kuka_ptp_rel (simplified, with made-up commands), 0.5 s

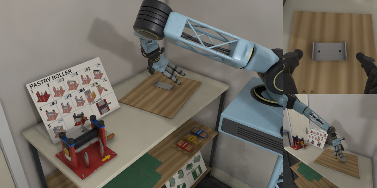R joints -35 67 -58 107 -139 -27 -40, 705 -232 949, 4 -56 -83, -100 -8 1, 132, tips 0 -78 176, 30 125 157, 0 77 178, -30 124 157. Torso joints 614. Camera -66 1014 1707, 51 -68 -52, -80 -60 -1

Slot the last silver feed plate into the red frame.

PTP_REL {A1 3.13, A2 -0.12, A3 3.38, A4 0.43, A5 1.58, A6 4.78, A7 -3.73}
GRIP(132.3)
